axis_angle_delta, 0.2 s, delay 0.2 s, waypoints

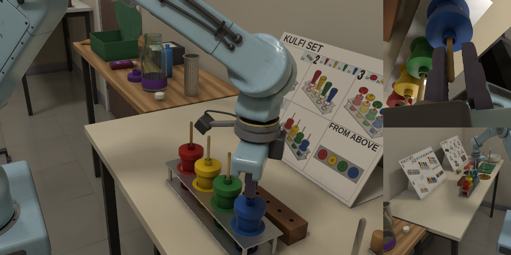R 489 -338 138, 0 0 -100, -72 -69 0, 14. Camera 155 -761 496, 42 80 -44, 89 -46 1

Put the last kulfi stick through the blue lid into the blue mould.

position: 0.2 0.3 3.1; rotation: 0.29 0.02 0.96 0.5
